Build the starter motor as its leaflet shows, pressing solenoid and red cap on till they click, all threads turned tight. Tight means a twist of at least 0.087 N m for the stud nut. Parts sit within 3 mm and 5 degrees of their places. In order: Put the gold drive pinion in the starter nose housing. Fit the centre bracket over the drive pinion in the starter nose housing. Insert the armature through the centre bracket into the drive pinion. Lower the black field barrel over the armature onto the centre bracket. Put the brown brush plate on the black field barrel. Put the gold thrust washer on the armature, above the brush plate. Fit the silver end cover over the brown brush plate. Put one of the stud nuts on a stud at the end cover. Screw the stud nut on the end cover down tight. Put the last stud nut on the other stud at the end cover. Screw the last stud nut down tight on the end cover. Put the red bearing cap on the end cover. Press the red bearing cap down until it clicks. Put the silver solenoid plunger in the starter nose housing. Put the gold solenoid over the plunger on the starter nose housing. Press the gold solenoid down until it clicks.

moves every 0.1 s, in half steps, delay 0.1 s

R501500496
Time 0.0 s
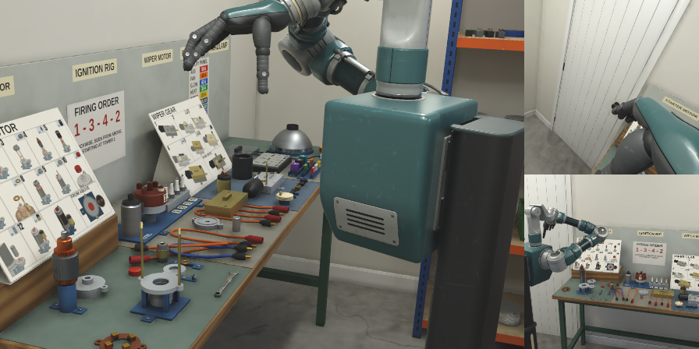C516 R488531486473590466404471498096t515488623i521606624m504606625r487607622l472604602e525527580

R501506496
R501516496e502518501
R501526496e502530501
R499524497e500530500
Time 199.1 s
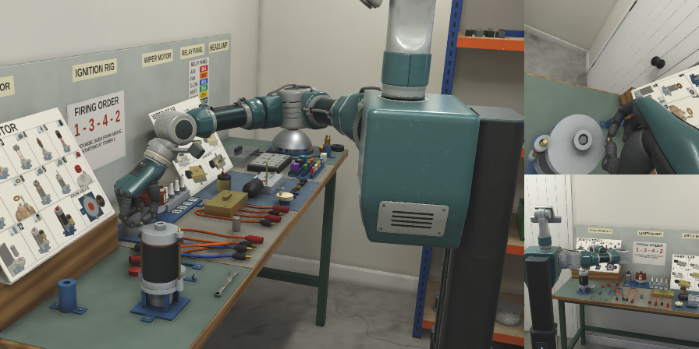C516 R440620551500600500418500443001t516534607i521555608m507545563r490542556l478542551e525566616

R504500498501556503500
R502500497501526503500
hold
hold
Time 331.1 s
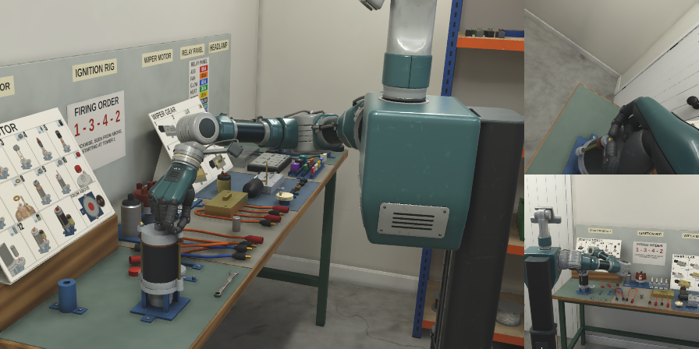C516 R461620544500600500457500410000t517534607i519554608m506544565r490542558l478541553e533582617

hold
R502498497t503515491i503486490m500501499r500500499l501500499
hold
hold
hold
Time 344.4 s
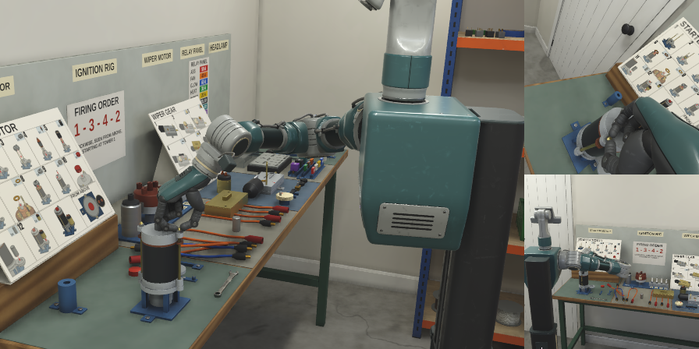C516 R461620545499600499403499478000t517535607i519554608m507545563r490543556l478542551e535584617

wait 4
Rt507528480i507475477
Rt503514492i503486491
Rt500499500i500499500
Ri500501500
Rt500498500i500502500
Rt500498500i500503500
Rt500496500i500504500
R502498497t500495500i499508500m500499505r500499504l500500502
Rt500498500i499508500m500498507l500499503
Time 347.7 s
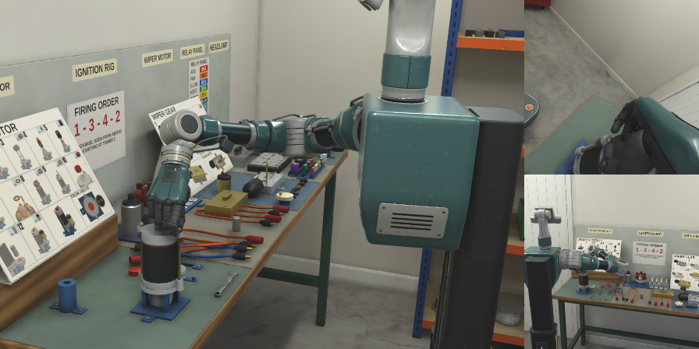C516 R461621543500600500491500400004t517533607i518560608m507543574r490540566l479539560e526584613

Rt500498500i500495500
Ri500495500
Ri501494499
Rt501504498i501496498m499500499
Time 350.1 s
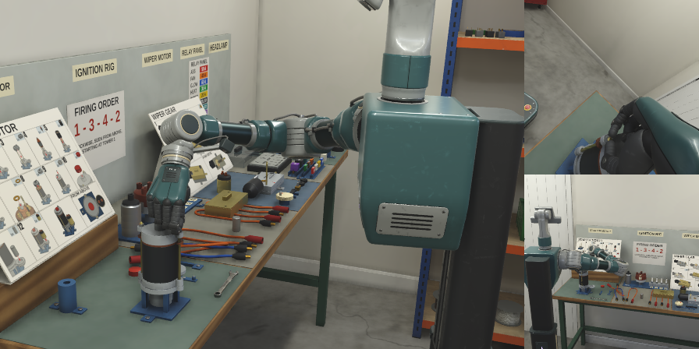C516 R461621544500600500489500401000t517534606i519554608m506543568r490541561l479540555e527584613

hold
Rt503515491i504485489r500501499
hold
Rt503516491i504484489m500501499l500500499
hold
Rt503518490i504483488
hold
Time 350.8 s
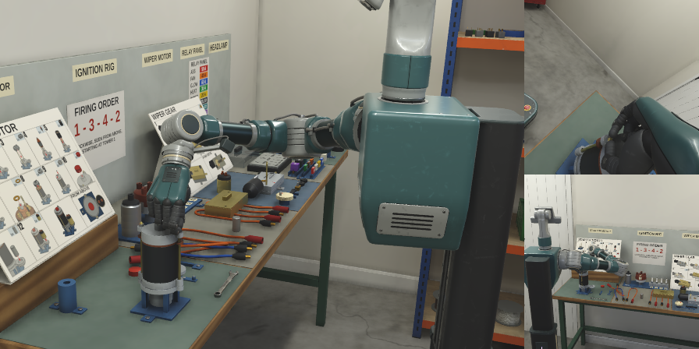C516 R461621544500600500488500401000t517534607i519554608m507544566r490542559l479540554e527584614

Rt503519489i504482487m500500499r499500499
hold
R502504497500502500500t503520488i504481485l500500499
hold
R502504497500508500500t503521487i504480484m500500499
R502504497500518500500
R501504498500526500500t504522486i505479483r500501499
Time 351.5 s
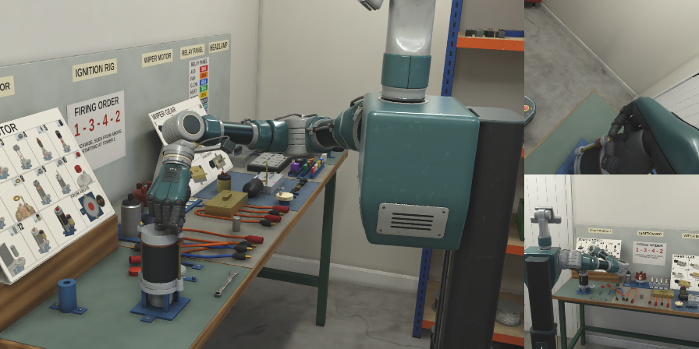C516 R461621544500600499482499402000t517534607i519554608m507544566r490542559l478540553e528584614

R501504498502528501500
R501504498502528501500t505523485i505478482l500501499
R501504498500528500500
R501504498500524500500t506524484i506478481m500500499r500500499
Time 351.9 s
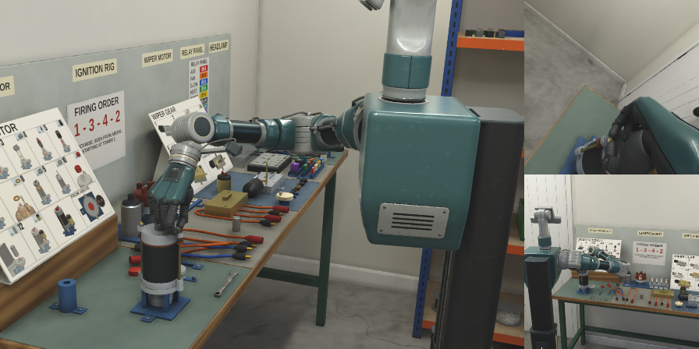C516 R461620544500600500463499407000t516534607i519554609m507544565r490542558l478541552e532583616

R502500497500490500500
Rt506525483i506477480
hold
R502500497t505526481i506476479
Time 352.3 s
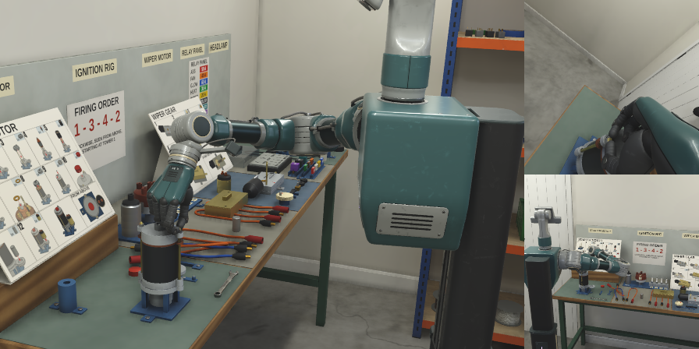C516 R460620544500600500467500405000t517534607i519554609m507544565r490542557l478541552e531583616

hold
R502502497500508500500t505527480i506476477m500501499l501500499
R502502497500524500500
R502504497500526500500t506527479i507475476r500501499
R502504497500516500500
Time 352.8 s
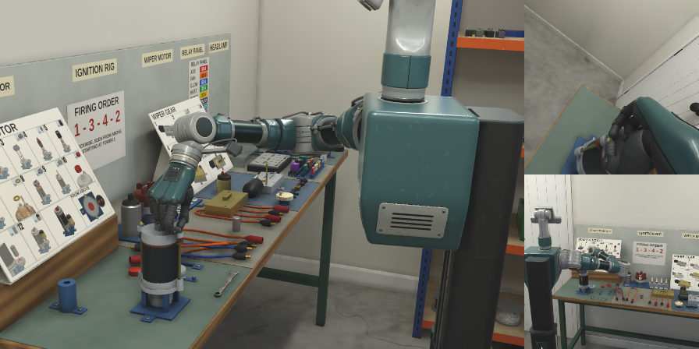C516 R461620544500600499458499409000t516535607i519554609m507545564r490542557l478541551e533582617

Rt507528478i507474475m500500499
hold
hold
R502504497500510500500
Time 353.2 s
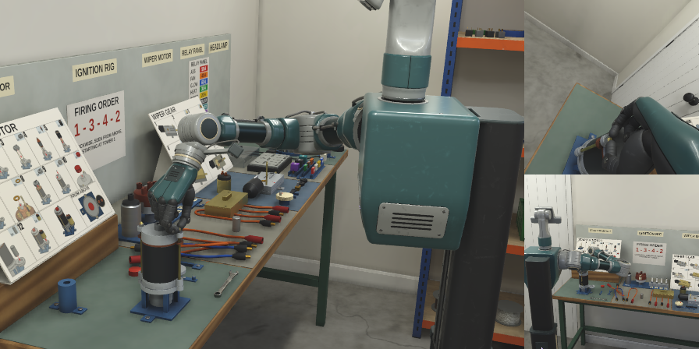C516 R460620544500600499455499411000t516535607i519554609m507545563r490543557l479541551e533582617

R502504497500516500500
R502504497500514500500
hold
hold
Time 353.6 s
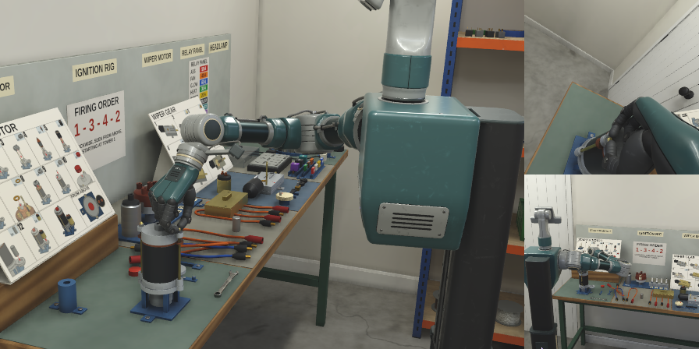C516 R460620544499600499448499415000t516535607i519554609m507545563r490543557l479541551e535582617

R502504497503510499500
R502504497503520499500
R502504497500524500500
R502504497500524500500
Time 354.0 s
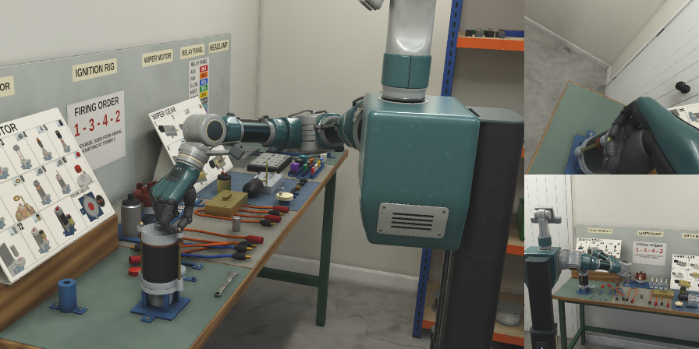C516 R460620544500600500441500419000t516535607i519554609m507545563r490543557l479541551e536582618

R502504497500516500500
hold
hold
hold
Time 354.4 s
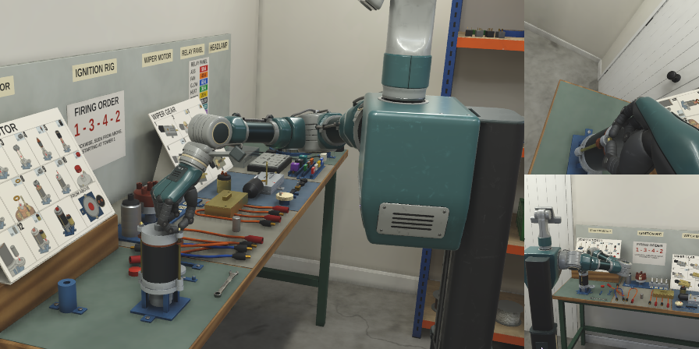C516 R461620544499600499434499425000t516535607i519554609m507545563r490543557l479541551e536581618

R502500497500500500500
hold
hold
hold
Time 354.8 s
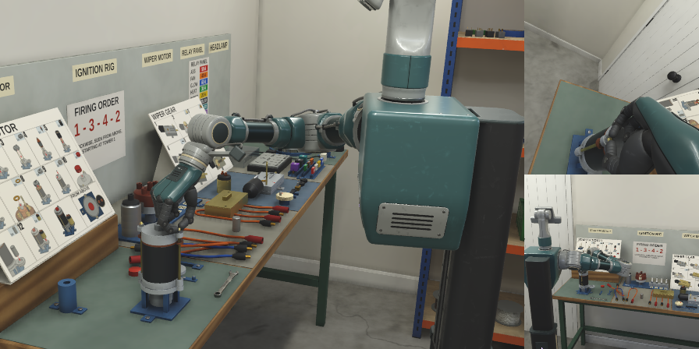C516 R460620544500600499435499424000t516535607i519554609m507545563r490543557l479541551e536581618

R502498497500500500500
hold
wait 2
Rt506524484i506477481r500500499
Rt502510495i502490494
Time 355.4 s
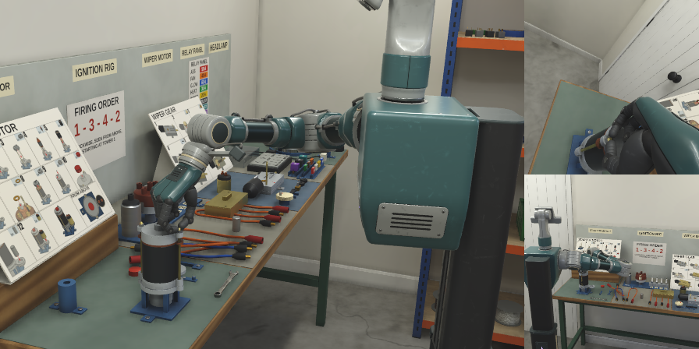C516 R460620544500600499435499424000t516535607i519554609m507545563r490543556l479541551e536581618

Rt500499500i500501500r500500501
Rr500500501
Rt500498500i500503500
Rt500497500
Rt500495500i499507500m500499502r500499501l500499501
Rt501494500i499509499m500499506r500498504l500499503
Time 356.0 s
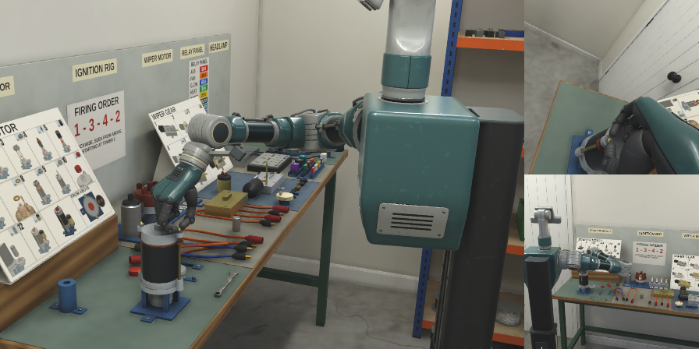C516 R461620544500600499435499424005t516531607i518558609m507545563r490543557l478541551e536581618

Rt501497499i499507499m500498507r500500504l500499503
Rm500499507r500499504l501499506
Rm500500505r500500503
R502486497500502500500m500500504l500499504
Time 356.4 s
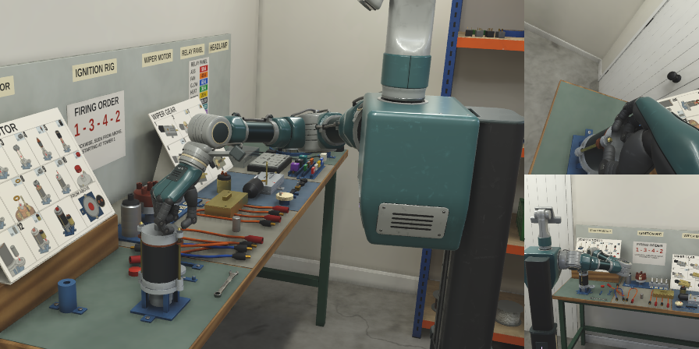C516 R461620544500600499435499424011t517528606i518565608m507543572r490541562l479539557e536581618

R501470496r500500502
R501460496r500500502
R502462497
R502476497r500499501
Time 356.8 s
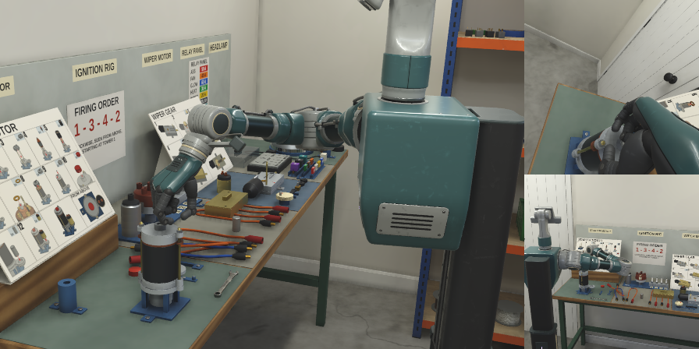C516 R460613544500600499434499425011t517528606i517565608m507543574r490541565l478539559e535580618

Rr500499501
R502498497
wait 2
Rt501498504i500503505m499500504
Rt501489513i500515514m499504520
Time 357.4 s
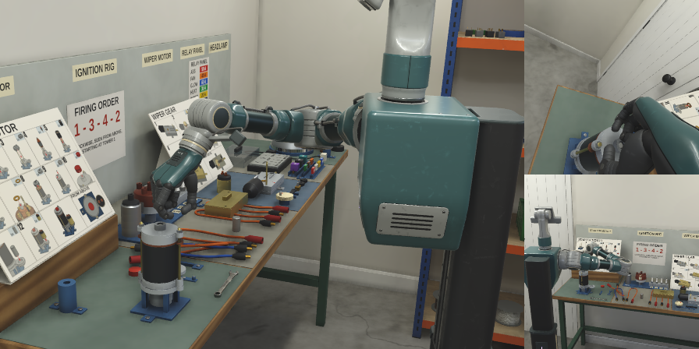C516 R460612544500600499434499425012t517528607i517566609m506543575r490540566l478539559e535579618

Rt502474517i501530516m498521540
Rt500466512i503534509m500554544
Rt498473505i505521503m500553529
Rt497485500i505508500m502541509
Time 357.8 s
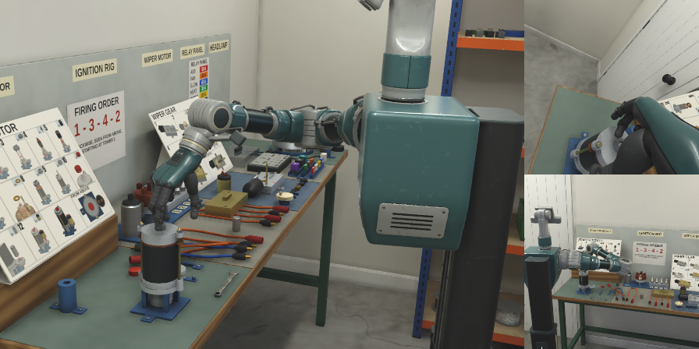C516 R460612544500600499434499425087t518494624i520603625m505588625r490540566l478539559e535579618

Rt497494499i504503500m501518501
hold
hold
R500478500t500507501i500496500m500496499
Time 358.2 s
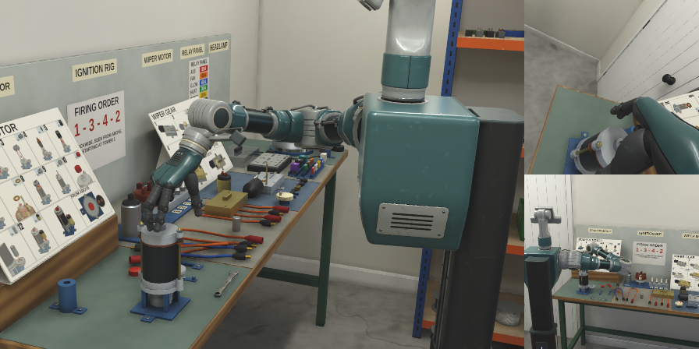C516 R460612544500600499434499425096t515488623i524604625m506606626r490540566l478539559e535579618

R495458507t500513501i500491500m500490499
R482458529502500501500t500515501i500490500m500489500
R467476555503498502500t500512500i500493499m500487500
R458502575503496502500t500512500i500492499m500488500
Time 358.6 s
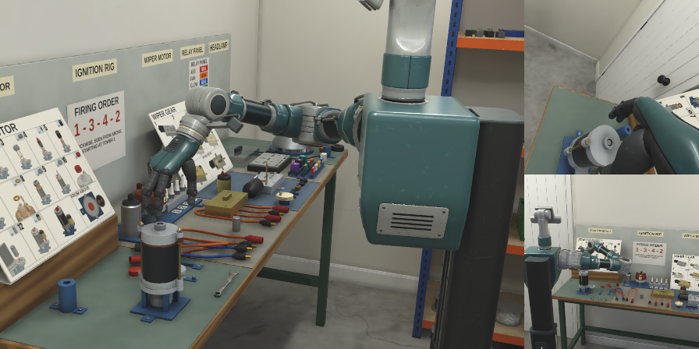C516 R456605550499600500434500425074t515504624i524592626m506594625r490540566l478539559e534577619

R453524582t500512500i500489500m500488500
R452536584501496503500t500506500i500489500m500489500
R452538581502496504500t500504500i500495500m500495500
R452538581503496502500t500502500i500495500m500496500
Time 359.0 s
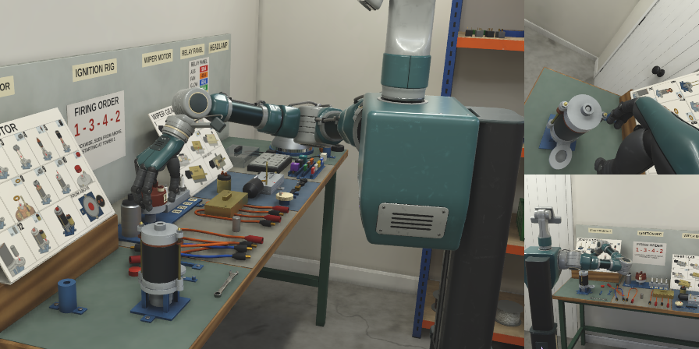C516 R446612568498600501437499423051t515514624i524581625m506580625r490540566l478539559e535578618

R453540579503496502500t500510499i500495499m500496499r500500499
R458554571502496504500t499500500i500498500m500498500r500500501
R468568561t500508499i500495500m500495499r499500500
R479586537503498502500t500497500i500501500m500501500r500500501e489524488
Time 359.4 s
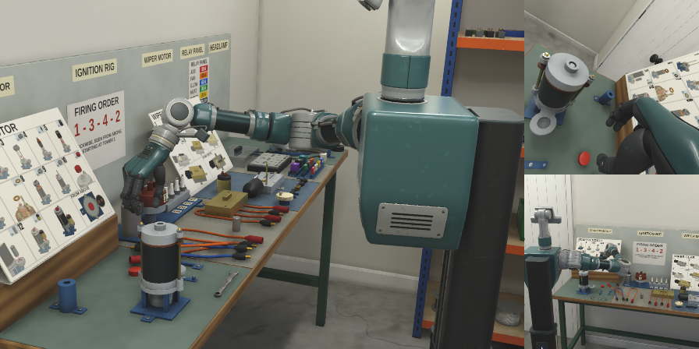C516 R436624584497600502439500421043t515519624i524577625m506577625r490540566l478539559e531582616

R490596518t500497500i500501500e494526488
R498598503
R502590501
R501568498
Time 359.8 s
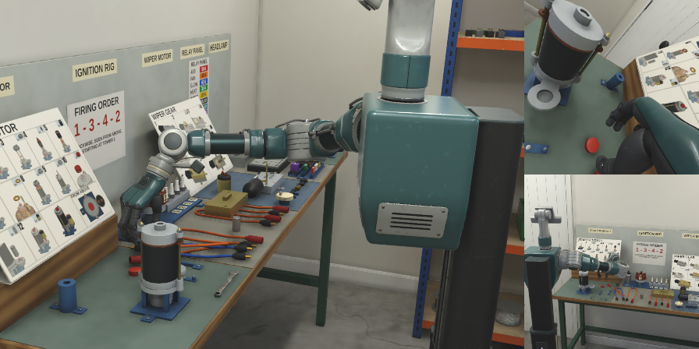C516 R435644587496600503439500421046t515516624i524577625m506578625r490540566l478539559e531589613

R502546497
R502522497
hold
hold
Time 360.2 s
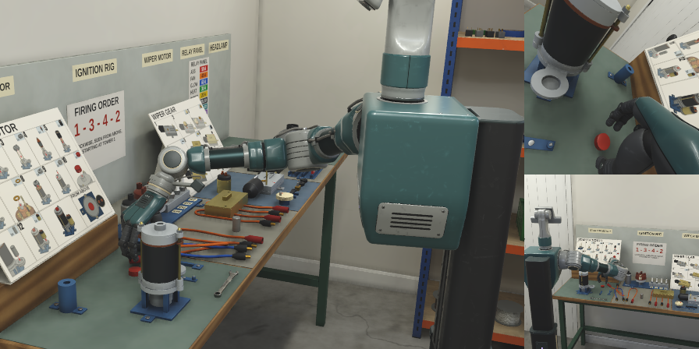C516 R435650586496600503439500421047t515516624i524577625m506578625r490540566l478539559e530591612

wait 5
R491510496
R480524494
R476538493
R477542494500500500500
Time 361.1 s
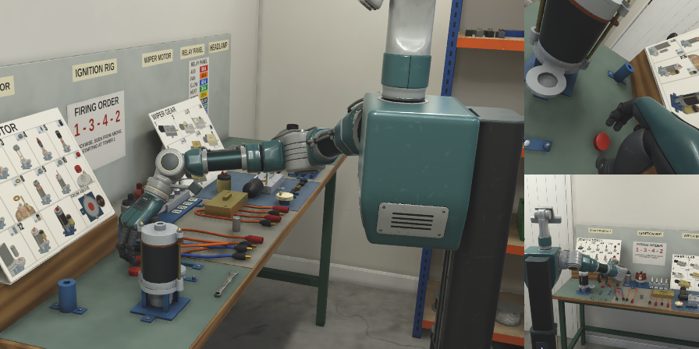C516 R432654586496600503439500421047t515516624i524577625m506578625r490540566l478539559e527594609

R489536495
R498526496
R503514499
hold
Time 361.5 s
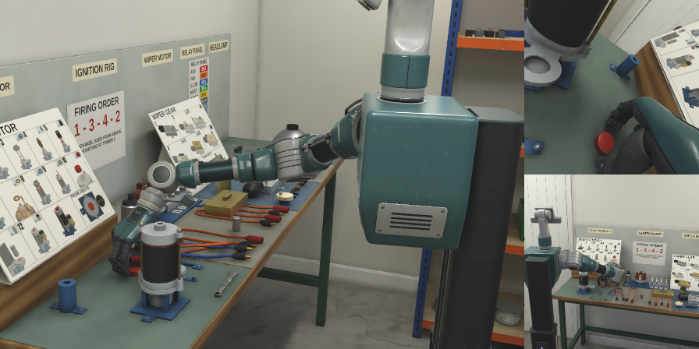C516 R429661586496600503439500421047t515516624i524577625m506578625r490540566l478539559e524597606

hold
hold
R501500496500498500500
hold
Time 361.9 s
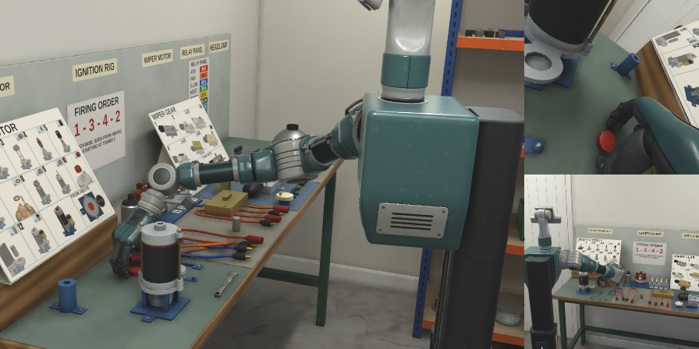C516 R429661586496600503439500420047t515516624i523577625m506578625r490540566l478539559e524597606

R501500498
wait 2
Rt500503500i500498500m500498500
Rt500505500i500496500m500496500
hold
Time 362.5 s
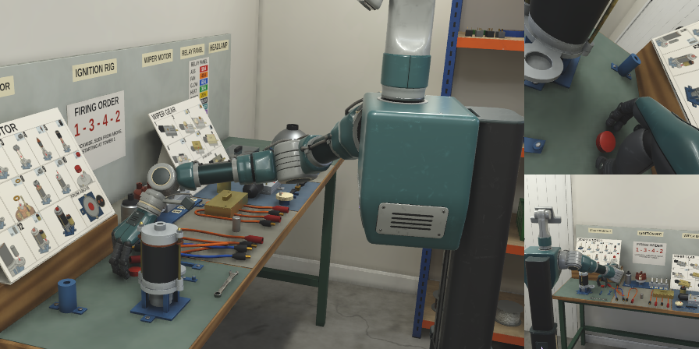C516 R429661586496600503440500420045t515517624i524577625m506577625r490540566l478539559e524597606

Rt500504500i500495500m500496500
Rt500504500i500495500m500496501
Rm500496501
Rt500504500i500495500m500496500
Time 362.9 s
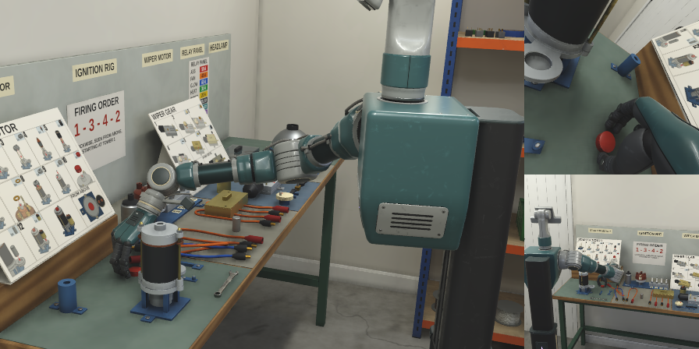C516 R429661586496600503440500420034t515522624i524572625m506572625r490540566l478539559e524597606

Rt500504500i500495500m500495500
Rt500504500i500495500m500495500
Rt500504500i500495500m501495500
Rt500499500i500499500m501497500
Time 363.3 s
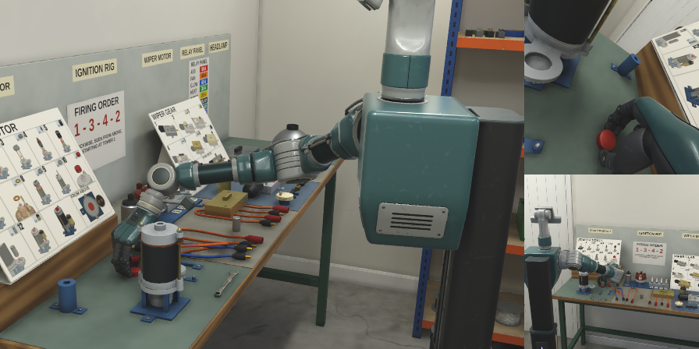C516 R429661585496600502440500420027t515526624i524568626m506567626r490540566l478539559e524597606

Rt501506498i499497499m500497498r500500499
Rt501514496i499494498m499495497r500500497l501501498
Rt502520495i499491498m499493497
Rt501518495r500500497l501501497
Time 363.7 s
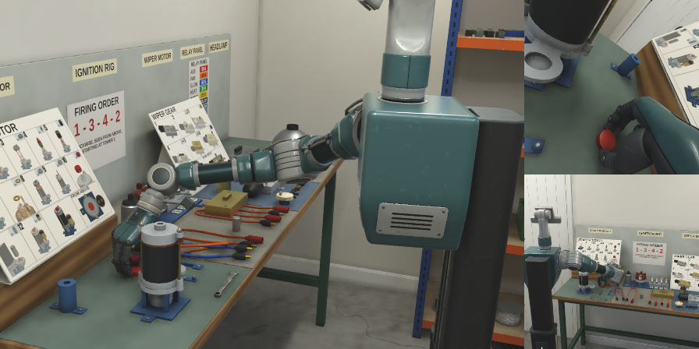C516 R429661586496600503440500420024t515527624i524567625m506565625r490540564l479539558e524597606

Ri499490497m500492497r500500497
Rr500500497l500500498
Rr500500497l500500498
R502500497r500500497l500500498
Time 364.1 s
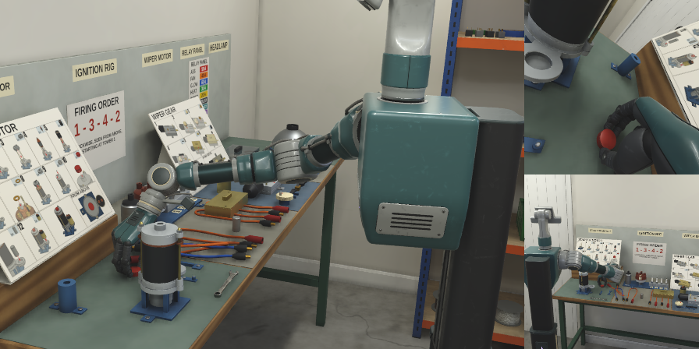C516 R429661586496600503440500420023t515528624i524567625m506565625r490540561l479540555e524597606

R502496497
R502478497i498491498r500501497l500501498
R502452497
R501426498
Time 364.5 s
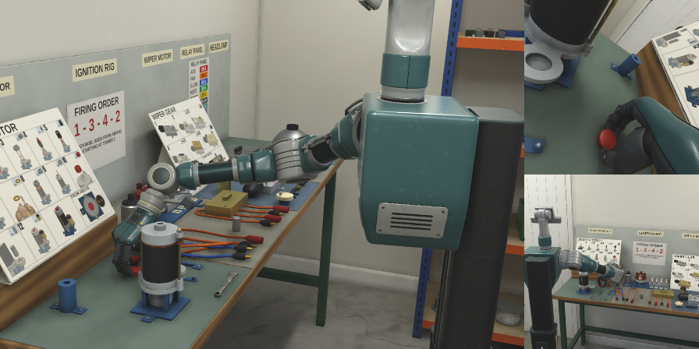C516 R429659586496600503440500420023t515528624i524567625m506565625r490541558l479541553e525595607

R502412497t502516495r499501499l500501498e502462521
R503404492
R506404487
R516406470r500502499
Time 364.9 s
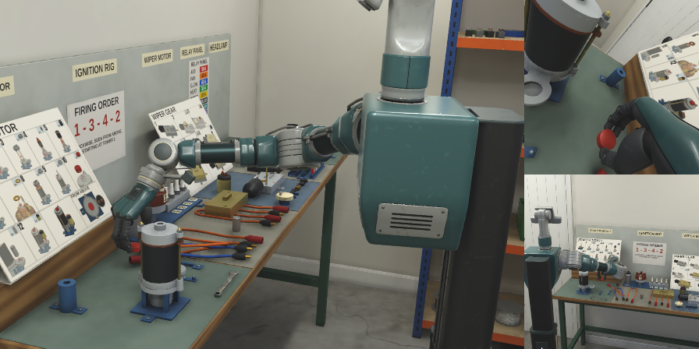C516 R430641585496600503440500420023t515528624i524568625m506565625r490542556l478542551e526587612

R527412453498500499500
R538422434
R544432421498500496500
R547438414
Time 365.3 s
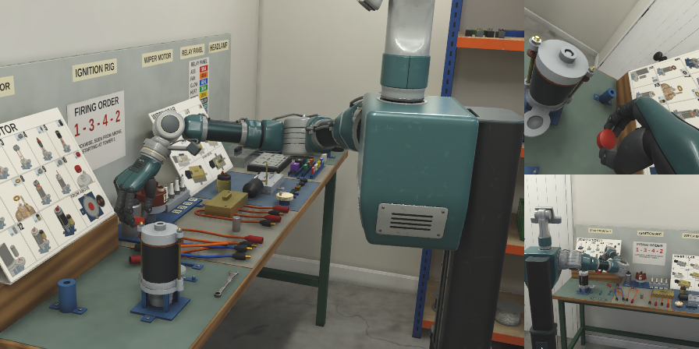C516 R436623575496600502439500420023t515528624i524568625m506565625r490543556l478542550e529582615

R547440414
R550440413497500498500e503480507
R548444416
R542468429
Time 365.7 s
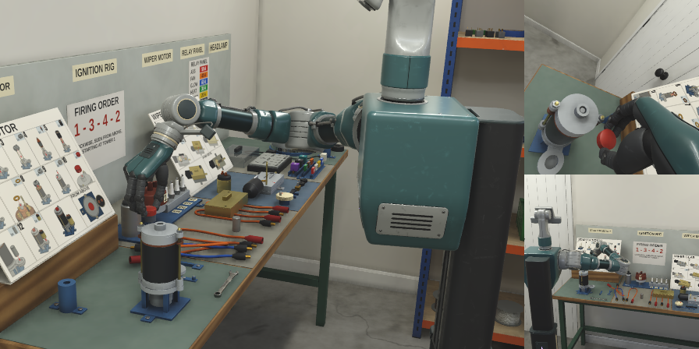C516 R446610557498600501439499420023t515528624i524568625m506565625r490543556l478542550e530579616

R531496444499500497500
R517520468
R506530487
R502522497
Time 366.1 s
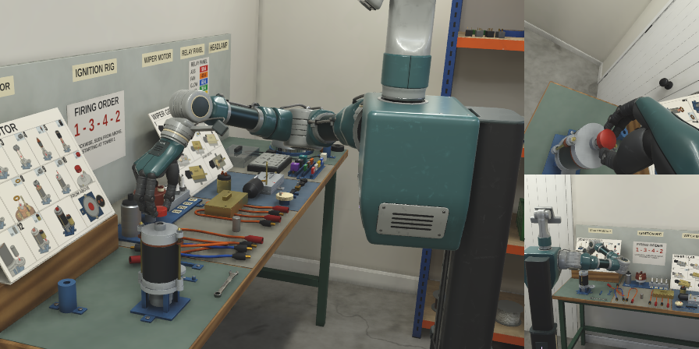C516 R451610548499600501439500421023t515528624i524568625m506565625r490543556l478542550e529580616

hold
hold
hold
R501500498498500499500
hold
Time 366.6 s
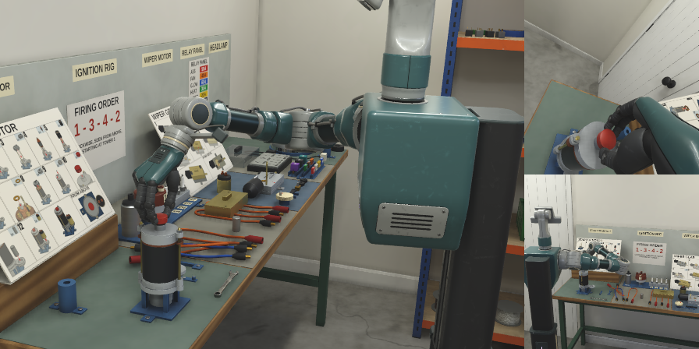C516 R451612548499600500439500421023t515528624i524568625m506565625r490543556l478542550e529580616

R503502499497500498500
R504506498
R503510499
R502512497
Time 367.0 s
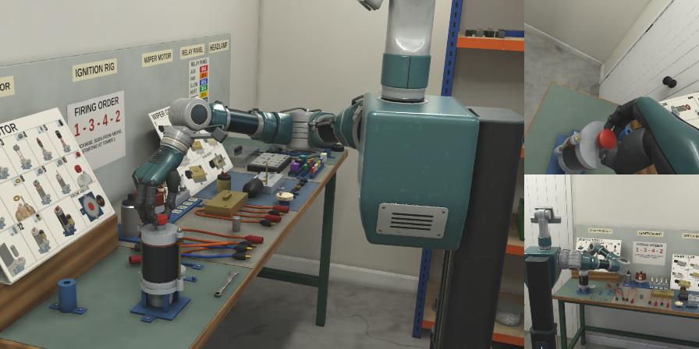C516 R451613548500600498439499421023t515528624i524568625m506565625r490543556l478542550e530581616

R502510497
R502508497t501516495i499490497m500493498
hold
hold
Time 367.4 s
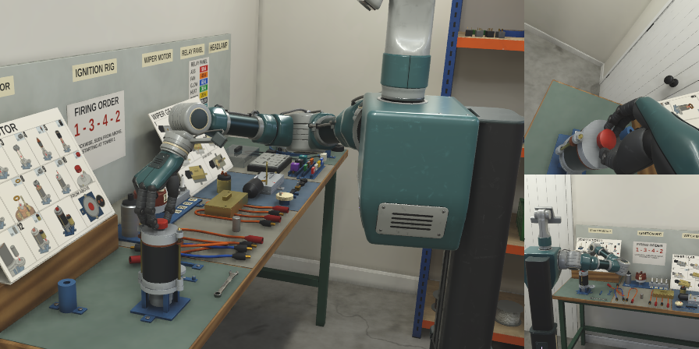C516 R451615548500600498439499421023t515528624i524567625m506565625r490543556l478542550e530582616

hold
Rt501508498i499495499m500496499
Rt501500500i499500500m500499500
Rt500499500i500501500m500501500
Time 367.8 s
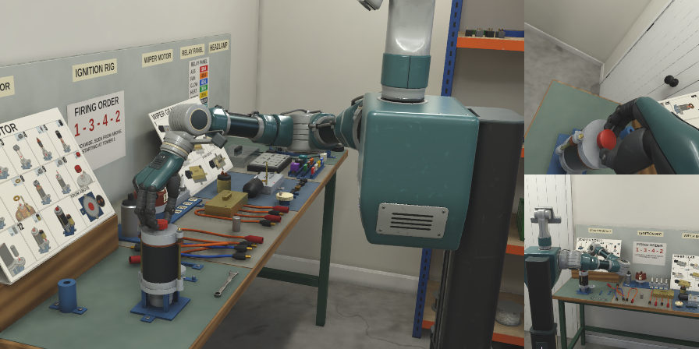C516 R451615548500600498439499421024t514528624i524567625m506565625r490543556l478542550e530582616

Rt500499500i500502500m500502500
Rt500499500i500502500m500502500
Rt500498500i500503500m500503500
Rt500491500i500508500m500510500r500498504l500499503
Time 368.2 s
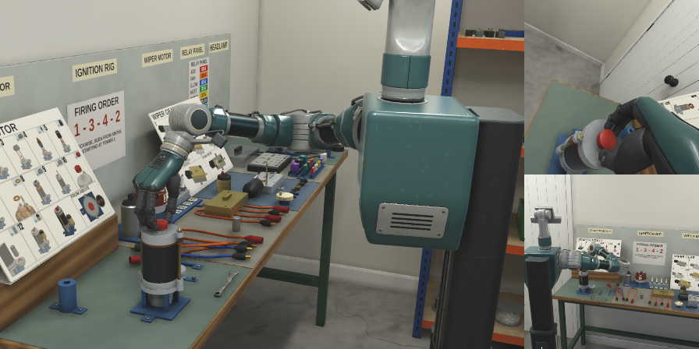C516 R451615548500600498439499421028t515526624i524570625m506568625r490543556l478542550e530582616

Ri500507500m500509500r500499503
Ri500504500r500498507l501498506
Rr500500504l500499503
Rr500500504
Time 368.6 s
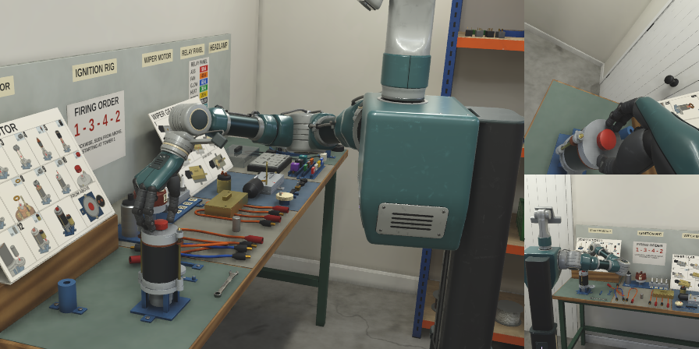C516 R451615548500600498439499421044t514517624i524577625m506577625r490541561l478540555e530582616

Rr500500502l500500502
R501492498r500500502
R501480498
R502470497r500499501l501500502
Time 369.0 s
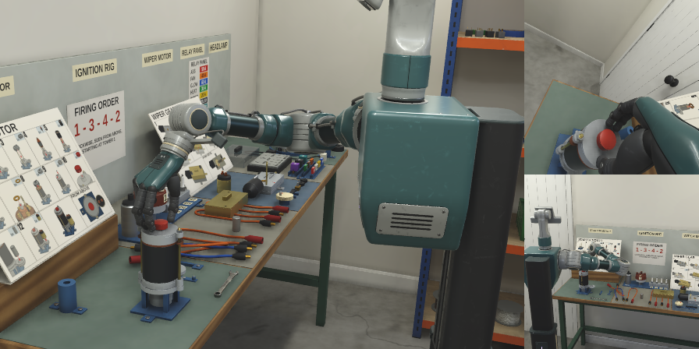C516 R451615548500600498439499421045t515517624i524577625m506577625r490541564l478540558e530581616

R502470497r500499501
R502478497r500499501
R502488497l500499501
hold
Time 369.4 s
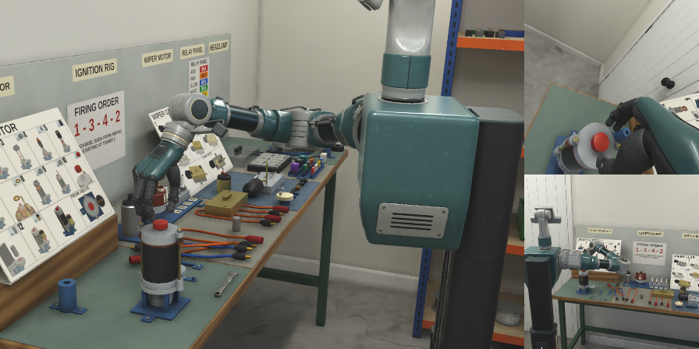C516 R451609548500600499439499421045t515517624i524577625m506577625r490540566l479540559e529580616

hold
hold
Rt505502501i500504500m500501500
Rt529515499i501520499m500513502r500499505l500500501
Rt549537487i502541491m500539500r498509535l500500514
